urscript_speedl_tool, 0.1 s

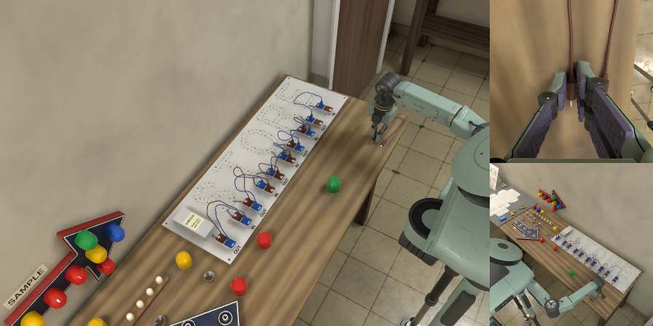R 402 1282 1134, 0 100 0, 75 0 -66, 11. Base. Camera 2102, -7 78 62, 100 8 0

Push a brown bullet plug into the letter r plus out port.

speedl(in_tool([0.001, -0.014, -0.160, 0.18, -0.02, -0.26]), a=5)
rq_move(234)
set_base([0.000, 0.000, 0.00])
